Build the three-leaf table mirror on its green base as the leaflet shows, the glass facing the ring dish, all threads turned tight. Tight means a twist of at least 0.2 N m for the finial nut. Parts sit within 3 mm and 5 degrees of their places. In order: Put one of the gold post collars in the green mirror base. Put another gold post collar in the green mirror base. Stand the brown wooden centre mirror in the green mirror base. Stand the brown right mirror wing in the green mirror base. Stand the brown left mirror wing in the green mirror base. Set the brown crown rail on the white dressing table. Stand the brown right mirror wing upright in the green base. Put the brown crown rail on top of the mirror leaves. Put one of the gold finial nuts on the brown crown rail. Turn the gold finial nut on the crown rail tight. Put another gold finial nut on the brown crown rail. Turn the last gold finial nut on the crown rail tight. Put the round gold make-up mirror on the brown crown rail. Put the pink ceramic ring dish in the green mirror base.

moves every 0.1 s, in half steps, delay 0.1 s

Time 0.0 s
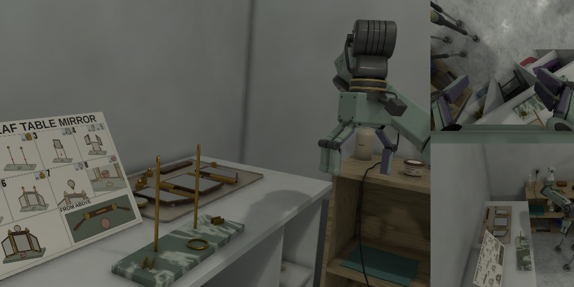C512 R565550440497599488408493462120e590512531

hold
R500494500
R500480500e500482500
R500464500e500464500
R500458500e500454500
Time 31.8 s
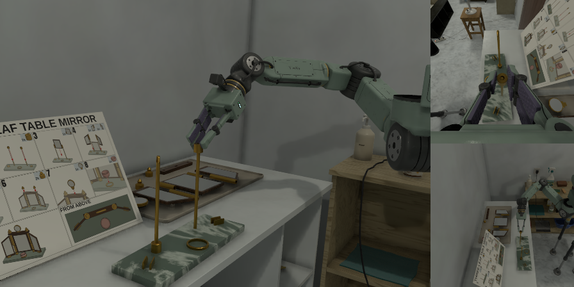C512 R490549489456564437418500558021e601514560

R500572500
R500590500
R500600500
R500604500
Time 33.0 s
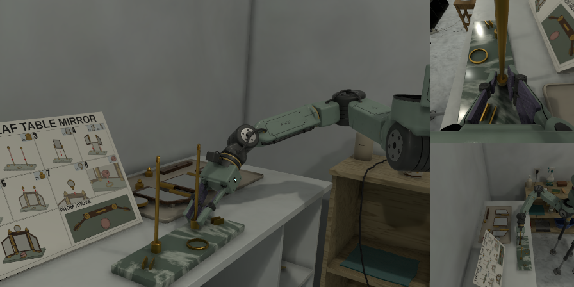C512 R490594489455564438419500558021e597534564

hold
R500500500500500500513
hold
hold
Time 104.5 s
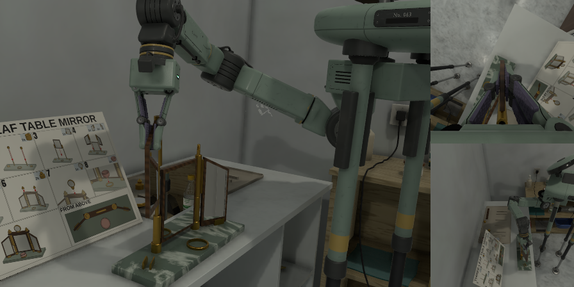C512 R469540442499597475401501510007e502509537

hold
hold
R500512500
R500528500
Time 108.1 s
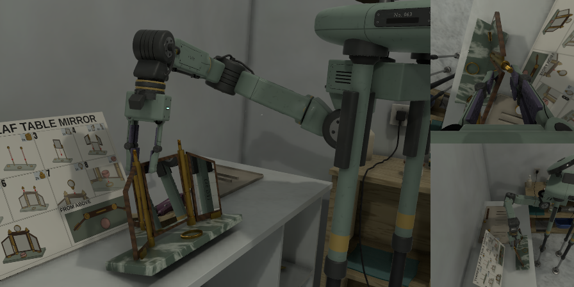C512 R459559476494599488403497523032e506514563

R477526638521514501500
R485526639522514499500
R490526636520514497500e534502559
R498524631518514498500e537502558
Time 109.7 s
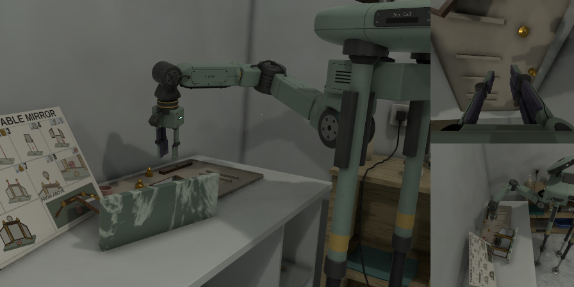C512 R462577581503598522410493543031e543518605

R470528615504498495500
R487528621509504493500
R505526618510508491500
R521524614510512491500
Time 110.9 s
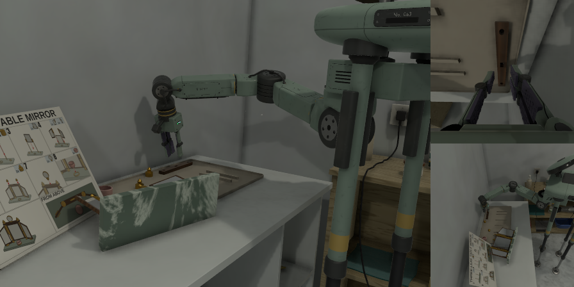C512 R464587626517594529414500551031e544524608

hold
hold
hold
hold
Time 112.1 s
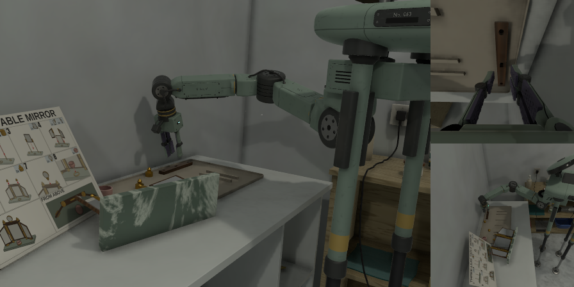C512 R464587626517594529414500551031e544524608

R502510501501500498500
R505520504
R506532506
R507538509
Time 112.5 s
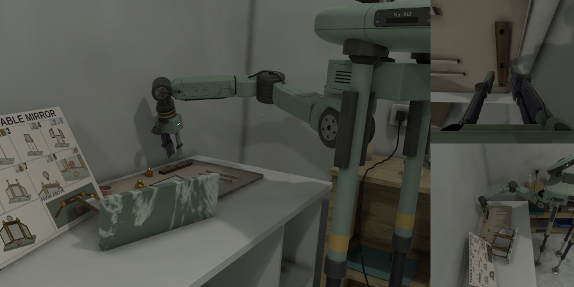C512 R465590627518594530414500551031e544526608

R506538508
R506532508
R504524506
R503516503500500500480
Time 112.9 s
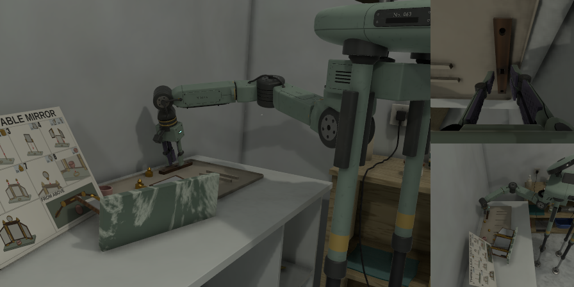C512 R466597629518594530414501551031e545529609

hold
R500502500
hold
hold
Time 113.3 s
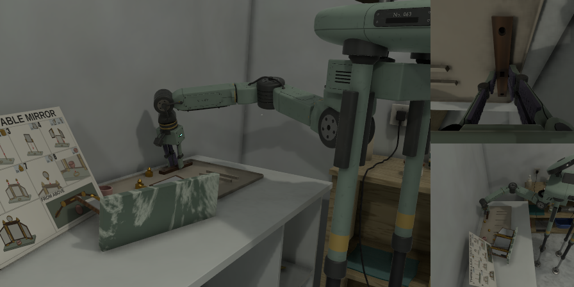C512 R466599629518594530414500551023e545529609

hold
hold
hold
hold
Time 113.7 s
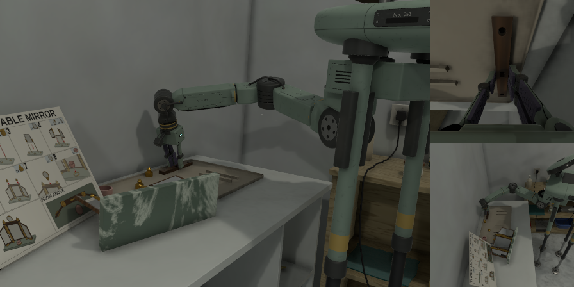C512 R466599629518594530414501551023e545529609

hold
hold
hold
hold
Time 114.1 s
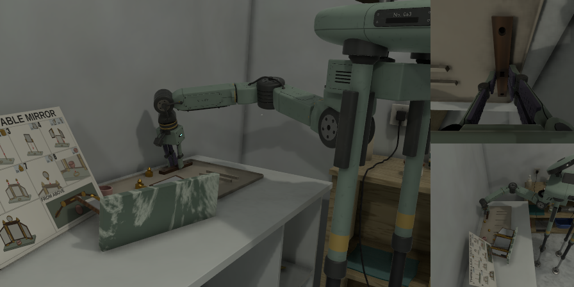C512 R466599629518594530414501551023e545529609

hold
hold
hold
hold
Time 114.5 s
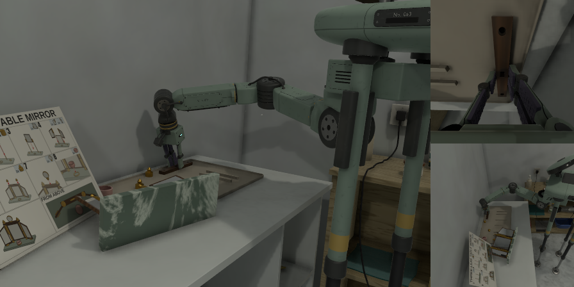C512 R466599629518594530414501551023e545529609

hold
hold
R500486500
R500470494500496500500
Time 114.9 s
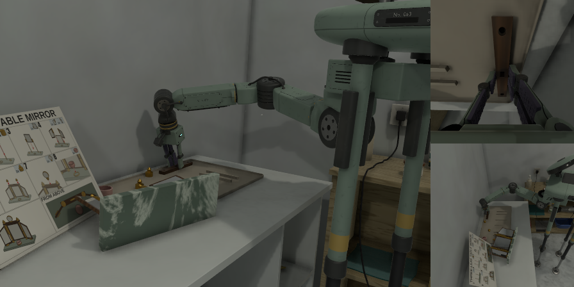C512 R466599629518594530414501551023e545529609

R499452478501486496500
R500440458500472494500
R499436430498454489500
R503440408497442484500
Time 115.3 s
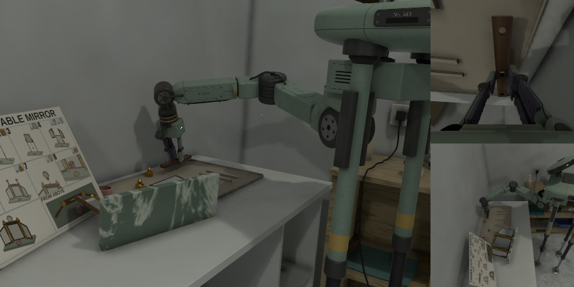C512 R466588623516593532408503538023e547522608

R505444389497432484500e503464491
R506446381497428484500
R507450379495428485500
R505454377495428485500
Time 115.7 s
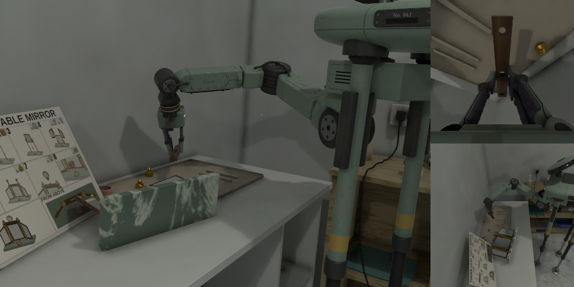C512 R467577600509592537401513491023e547514606

R506454375493428489500
R507456373493430491500
R506456375490432492500
R507456373489432494500
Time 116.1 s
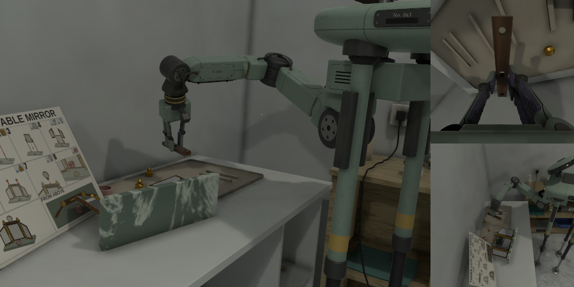C512 R469567574497594535420519443023e545509603

R506456375489434496500
R507454373487434500500
R508454376485436501500
R509452374485436501500
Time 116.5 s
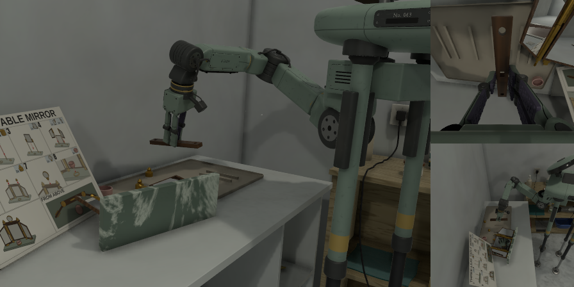C512 R470558549484596524455514412023e541507600

R510450374484436503500
R512450375483438505500
R516452378483440505500
R518452377483438505500
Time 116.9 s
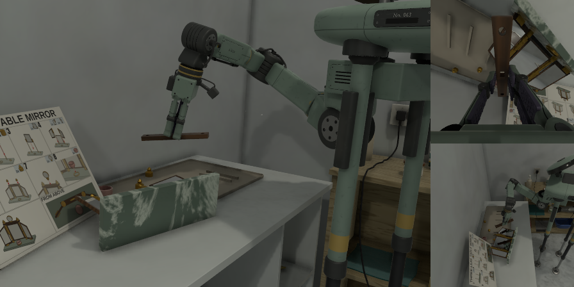C512 R473548523475597504498504400023e534508595

R521454376483436505500
R522458378483436507500
R525466375487432508500
R527476376491430507500
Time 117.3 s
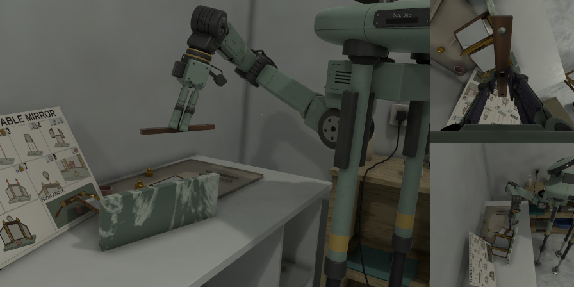C512 R477538497475595482543494410023e523510586

R527492382497432508500
R527506395502438507500
R522516419504450508500
R516516444504464506500
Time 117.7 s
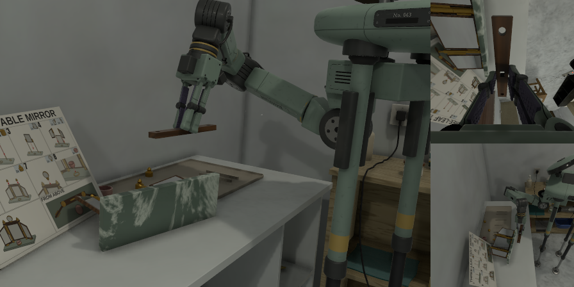C512 R483537474482594471579497439023e512513573

R507510475503482503500
R503502492
R500500500
hold
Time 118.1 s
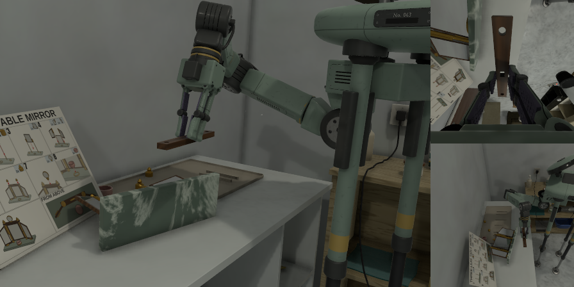C512 R484539469483594471586500449023e510513570

hold
hold
hold
hold
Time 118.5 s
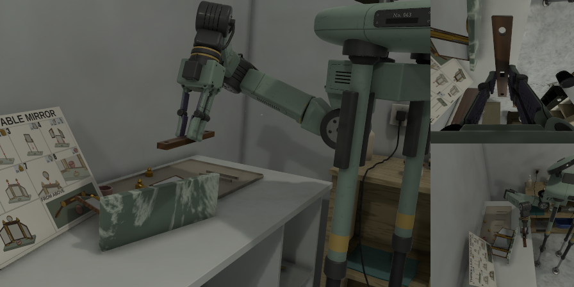C512 R484539469483594471586500449023e510513570

hold
hold
E506501
E525503
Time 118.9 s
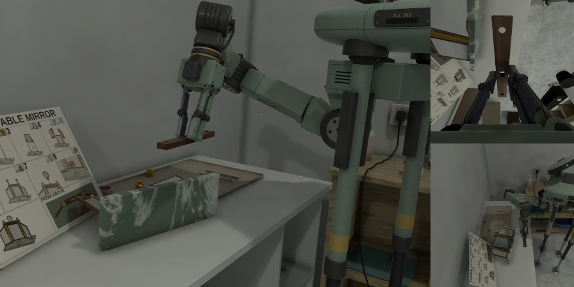C512 R484539469483594471586500449023e510513570

E555505
E588508
E618511
E641514
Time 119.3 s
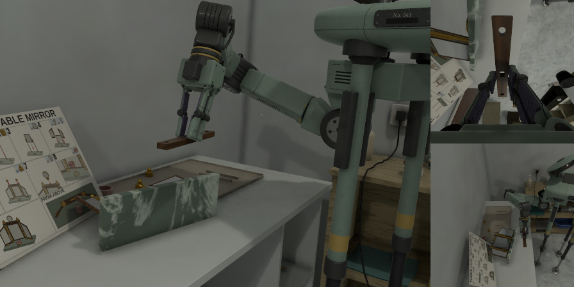C512 R484539469483594471586500449023e510513570

E657516
E663516
E658516
E643514
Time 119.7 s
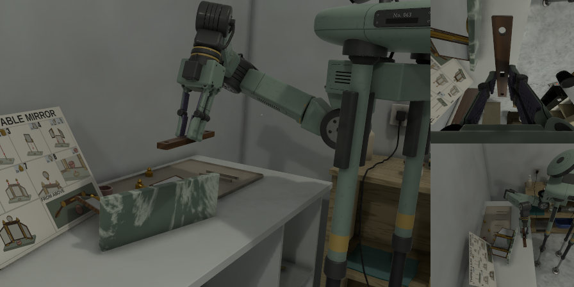C512 R484539469483594471586500449023e510513570

E620512
E589509
E553505
hold
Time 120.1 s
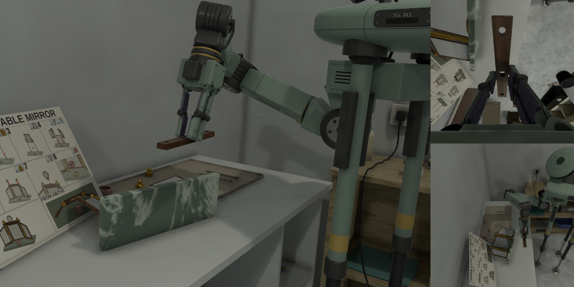C512 R484539469483594471586500449023e510513570

hold
hold
hold
hold
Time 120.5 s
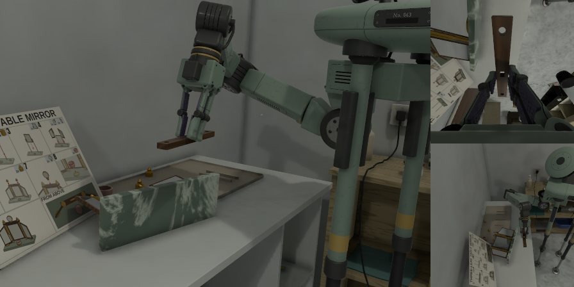C512 R484539469483594471586500449023e510513570

hold
R505504517500506498500
R513510537501516496500e513510529
R520518563500528492500e525512548
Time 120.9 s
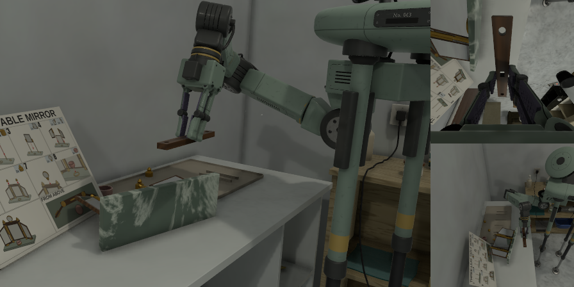C512 R485540471483594472584499446023e512514573

R527524579500536488500
R529526589503540486500
R529524588504540489500
R524520572504532491500
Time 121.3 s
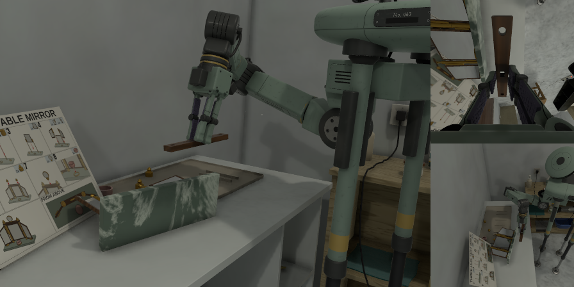C512 R490545488483596476567494426023e521516587

R517514548502522492500
R507508526501512494500
R502502509
hold
